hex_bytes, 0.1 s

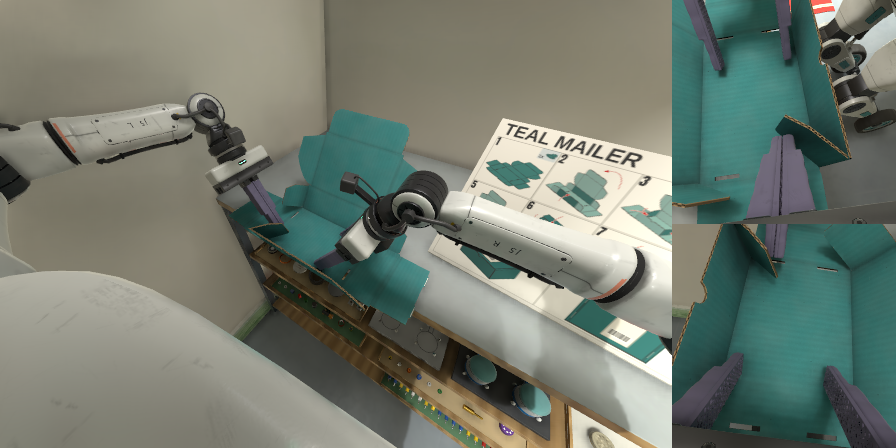R -5 409 319, -46 83 32, 57 0 82, 90. L -144 383 378, 43 85 -31, -58 0 -82, 0. Base. Head 28 46. Camera 1228, 0 72 70, 100 0 0

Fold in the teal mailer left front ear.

8008008008008008004B77687FC79F7F97C47FBF5F800800800800800
